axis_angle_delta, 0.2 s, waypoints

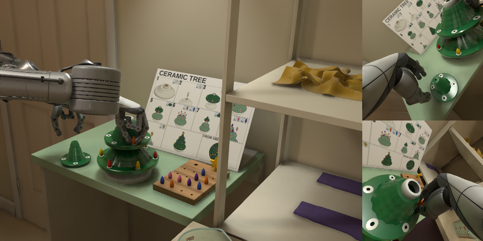R 627 -209 150, 3 -19 -98, 88 -46 11, 9, tips 16 37 134, 26 63 136, 7 62 135, -11 46 62. L 515 46 109, 1 0 -100, -100 0 -1, 44, tips 14 -21 134, 25 -81 135, 7 -81 135, -11 -44 71. Base. Camera 86 -1229 655, 54 76 -36, 82 -57 2

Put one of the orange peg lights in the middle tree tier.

right gripper: 1.3; thumb: 0.0 -0.2 0.0; index: 0.0 0.2 0.0; middle: 0.0 0.3 0.0; ring: 0.0 0.0 0.1
left position: 0.0 0.0 0.0; thumb: 0.0 0.0 0.0; index: 0.0 0.0 0.0; middle: 0.0 0.0 0.0; ring: 0.0 0.0 0.0
base: 0.0 0.0 0.0
